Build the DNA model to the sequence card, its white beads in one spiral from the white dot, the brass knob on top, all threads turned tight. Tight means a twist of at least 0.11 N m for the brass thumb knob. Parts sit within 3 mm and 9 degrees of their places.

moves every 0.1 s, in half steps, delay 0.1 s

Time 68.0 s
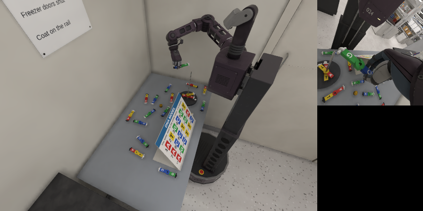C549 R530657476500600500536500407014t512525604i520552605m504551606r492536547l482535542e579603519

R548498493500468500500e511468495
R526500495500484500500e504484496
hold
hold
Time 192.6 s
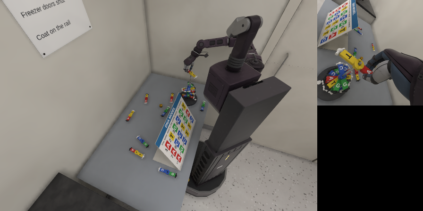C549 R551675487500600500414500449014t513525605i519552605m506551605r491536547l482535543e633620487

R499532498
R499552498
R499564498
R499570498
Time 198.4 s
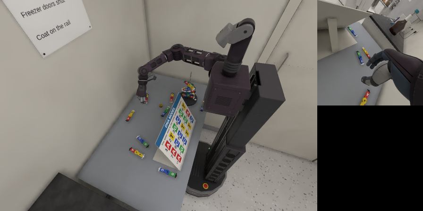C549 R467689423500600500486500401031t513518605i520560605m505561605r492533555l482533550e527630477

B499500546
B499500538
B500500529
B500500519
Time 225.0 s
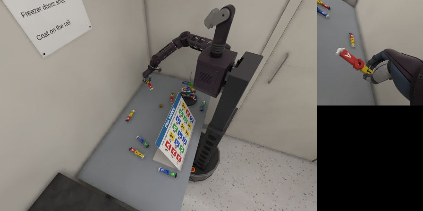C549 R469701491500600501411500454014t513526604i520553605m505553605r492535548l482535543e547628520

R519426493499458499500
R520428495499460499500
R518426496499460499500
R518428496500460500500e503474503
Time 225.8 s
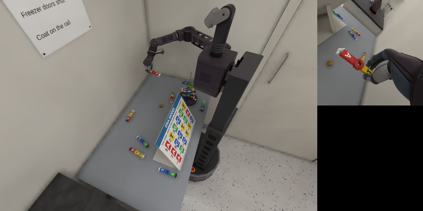C549 R477672490499600501449500414014t513526604i520553605m505553605r492535547l482535542e551621523

R516434496500464500500e489464491
R514444495501470499500
R510464496501480499500t501519493r500501500
R504484496
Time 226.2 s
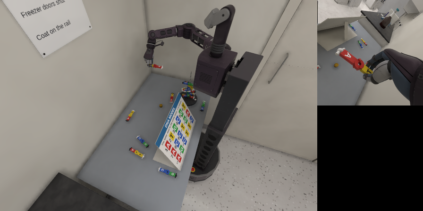C549 R480660490499600500471500404014t513526604i520553605m505553605r492535547l482535542e550615522

hold
hold
hold
hold
hold
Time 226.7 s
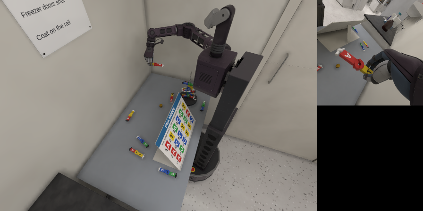C549 R481658490500600500475500403014t512526604i520552605m505553605r492536547l482535542e549614522

R500500494
hold
hold
hold
B498501495
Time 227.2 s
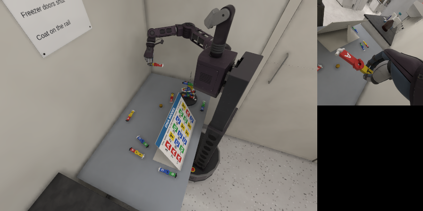C549 R481658489500600500475500403014t512526604i520552605m505553605r492536547l482535542e549614521

B493505482
B486510464
B480514449
B476516440
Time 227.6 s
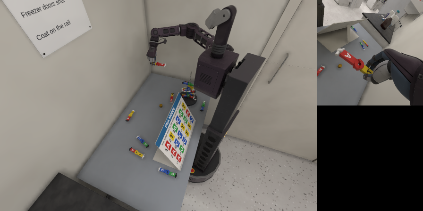C549 R488658492500600500468500405014t512526604i520552605m505553605r492536547l482535542e556614520

R502498494500500500500 B476516439
B479514447
R496502502 B485511461
B492506480
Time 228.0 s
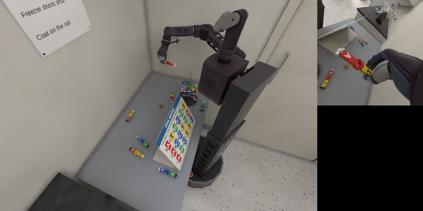C549 R506657494500600500452500412014t512526604i520552605m505553605r492536547l482535542e578614511

hold
hold
hold
hold
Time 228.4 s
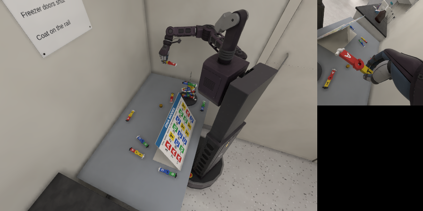C549 R507658495500600500451500413014t512526604i520552605m505553605r492536547l482535542e582615508

hold
hold
hold
hold
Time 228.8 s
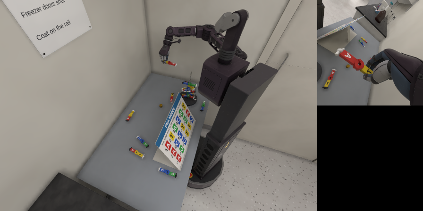C549 R508658495500600500451500413014t512526604i520552605m505553605r492536547l482535542e582614508

hold
hold
R515498491500492500500
R534498483500482500500e520492505
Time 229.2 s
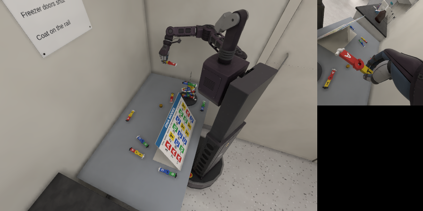C549 R508658495500600500452500412014t512526604i520552605m505553605r492536547l482535542e582615509

R552498476500472500500e534482507
R564498472500466500500e538478507
R571498469500464500500e541478506
R572498467500462500500e540472504
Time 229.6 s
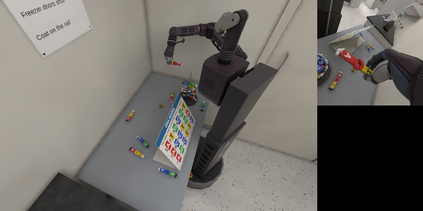C549 R519658491499600500469500405014t512526604i520552605m505553605r492536547l482535542e588612510

R572498467501462498500e537472501
R572498467501460498500e535474500
R574502468499460497500e534470498
R574504468498460499500e531468496
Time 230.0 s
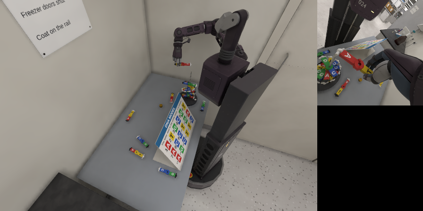C549 R533658485499600501495501400014t512526604i520552605m505553605r492536547l482535542e596607510

R571514469498462499500e533476497
R567526468500464500500e525484497
R544542478501476498500e512500500
R521548489e498514503
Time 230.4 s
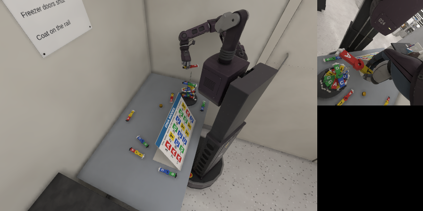C549 R547661479499600500520501402014t512526604i520552605m505553605r492536547l482535542e602602509

R504536498
R498514499
R499502497500500500500i498489496
hold
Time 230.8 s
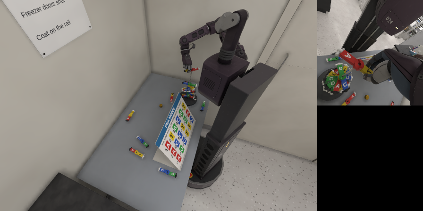C549 R548667479500600500522500402014t512526604i520552605m505553605r492536547l482535542e602604510

R499498497
hold
hold
R497498501
hold
